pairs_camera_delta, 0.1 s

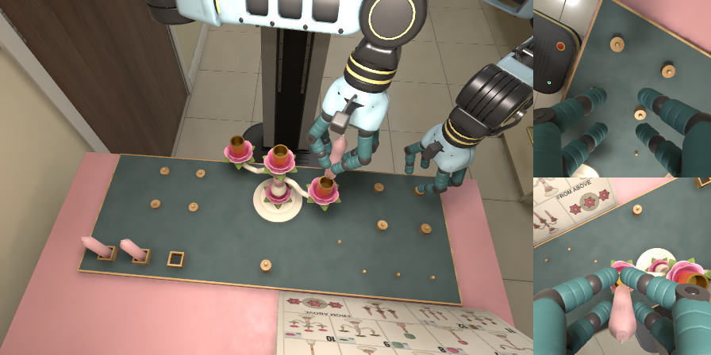R 106 -30 501, -15 69 71, -87 -43 24, 0, tips 18 -10 128, 19 6 127, -19 16 130, -19 -16 131. L 313 -5 633, 1 48 87, 36 81 -45, 26, tips 19 21 131, 19 -21 131, -19 -21 131, -19 21 131. Base. Camera 696, -1 -48 -87

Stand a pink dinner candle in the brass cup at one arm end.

R: position x=-6 y=+11 z=-3 rotation rx=-0.2 ry=+0.0 rz=+0.0 thumb thumb_x=+0 thumb_y=-1 thumb_z=+0 index index_x=+0 index_y=-1 index_z=-1 middle middle_x=+0 middle_y=-11 middle_z=-4 ring ring_x=+0 ring_y=+11 ring_z=-4 | L: position x=+0 y=+0 z=+0 grip=-1 thumb thumb_x=+0 thumb_y=+0 thumb_z=+0 index index_x=+0 index_y=+0 index_z=+0 middle middle_x=+0 middle_y=+0 middle_z=+0 ring ring_x=+0 ring_y=+0 ring_z=+0 | base forward=+0 left=+0 turn_left=+0.0
